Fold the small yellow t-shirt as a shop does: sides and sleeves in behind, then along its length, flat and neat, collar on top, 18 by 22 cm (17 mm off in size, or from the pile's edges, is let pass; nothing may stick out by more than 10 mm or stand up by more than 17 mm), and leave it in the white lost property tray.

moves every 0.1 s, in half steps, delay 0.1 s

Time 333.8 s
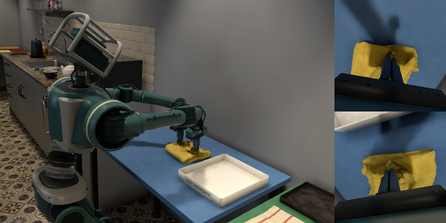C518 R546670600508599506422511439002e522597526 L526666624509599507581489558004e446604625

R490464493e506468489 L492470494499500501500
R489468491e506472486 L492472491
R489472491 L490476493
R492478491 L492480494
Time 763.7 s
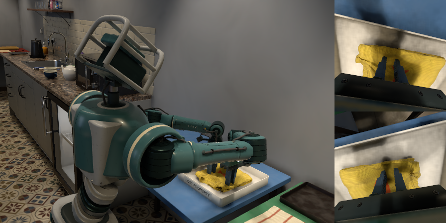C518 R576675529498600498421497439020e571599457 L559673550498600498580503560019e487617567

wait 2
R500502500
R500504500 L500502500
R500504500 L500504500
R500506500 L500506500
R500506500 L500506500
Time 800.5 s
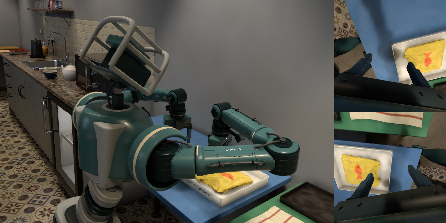C518 R554635495507600505444508417089e579587423 L516634539507600505598492519089e461593590

R488498481 L492498497
R493498490500498500500 L496498499
hold
hold
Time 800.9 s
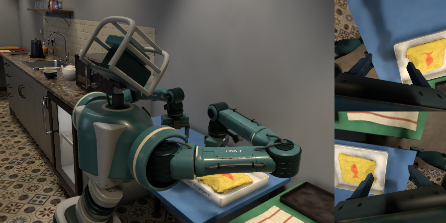C518 R551634491507600505447508416089e579587420 L514633539507600505598492517089e460593591

R500500500 L500500500
hold
hold
hold
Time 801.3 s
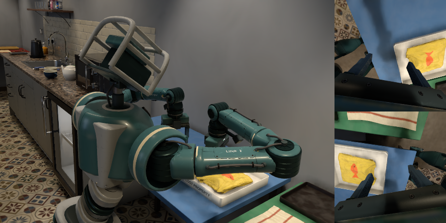C518 R551634491507600505447508416089e579587420 L514633539507600505598492517089e460593591

hold
hold
hold
hold
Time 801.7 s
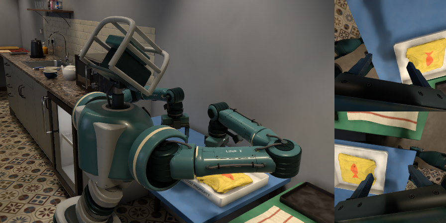C518 R551634491507600505447508416089e579587420 L514633539507600505598492517089e460593591

done
